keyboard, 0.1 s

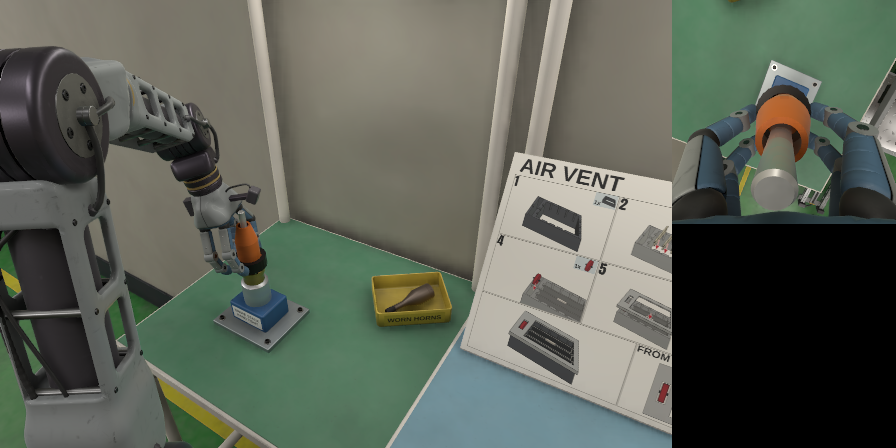R -206 532 706, 22 97 -3, -19 1 -98, 53, tips 18 -35 147, 18 35 147, -18 26 146, -18 -26 146. Camera 684, -3 55 83, 100 6 0

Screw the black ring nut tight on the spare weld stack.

> d2 w3 e12 x17 thumb 0 5 -2 index 0 -7 -3 middle 0 -7 -3 ring 0 7 -3
